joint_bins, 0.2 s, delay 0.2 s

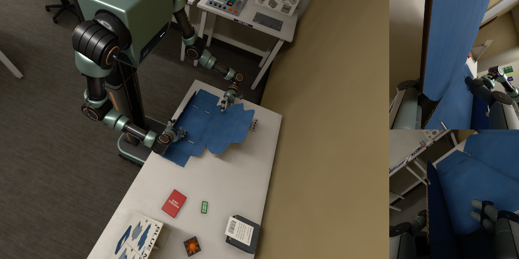R joints -20 8 97 67 -80 20, 304 -85 839, 5 84 -54, 86 -31 -40, 63, tips 0 -41 146, 12 40 146, -12 38 146. L joints 21 9 50 80 -87 39, 511 103 883, 5 -94 -33, -52 -31 79, 37, tips 0 29 146, 12 -28 147, -12 -22 145. Torso joints 821. Base. Camera 476 -592 1753, -8 50 -86, 91 38 14

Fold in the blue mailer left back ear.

128 128 128 128 128 128 154 128 128 128 128 128 128 128 129 128 129 128 126 128 128 127 80 128 128 128 128 128 128 128 128 128 128 128 128 128
